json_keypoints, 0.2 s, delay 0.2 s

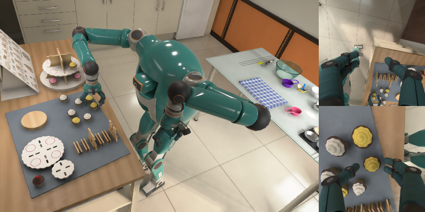R 358 -158 49, 1 0 -100, -96 28 0, 56, tips 0 -37 145, 12 35 146, -12 35 146. L 298 380 287, 1 1 -100, 100 1 1, 60, tips 0 39 145, 12 -38 146, -12 -37 146. Base. Camera 721 754 981, -50 -53 -69, -80 58 13
{"right": {"points": [356.9, -158.7, 168.6, 393.7, -168.8, 48.7, 321.3, -147.4, 48.4], "thumb": [0.0, -37.3, 144.8], "index": [11.5, 35.2, 146.3], "middle": [-11.5, 35.5, 146.3]}, "left": {"points": [297.5, 379.3, 407.4, 337.9, 380.4, 287.6, 258.4, 379.9, 287.2], "thumb": [0.0, 38.9, 145.4], "index": [11.5, -38.0, 146.4], "middle": [-11.5, -37.4, 146.4]}, "base": [0.0, 0.0, 0.000]}

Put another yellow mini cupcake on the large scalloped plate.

{"right": {"points": [356.8, -159.2, 157.9, 393.1, -169.2, 38.1, 321.9, -148.1, 37.8], "thumb": [0.0, -35.5, 144.8], "index": [11.5, 33.4, 146.3], "middle": [-11.5, 33.6, 146.4]}, "left": {"points": [297.4, 379.4, 407.6, 338.1, 380.5, 287.8, 258.0, 380.0, 287.4], "thumb": [0.0, 38.6, 145.6], "index": [11.5, -38.5, 146.6], "middle": [-11.5, -37.7, 146.4]}, "base": [0.1, -0.1, 0.000]}
